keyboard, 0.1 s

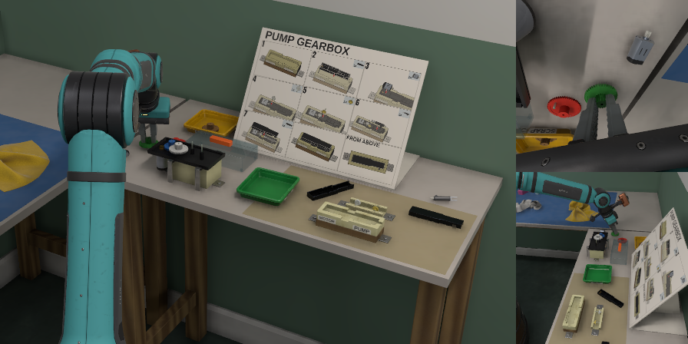R -234 957 1863, 0 93 38, -100 0 0, 13. Camera 986, 2 49 87, 100 -3 0

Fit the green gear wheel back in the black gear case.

> d3 r16 s4 x13
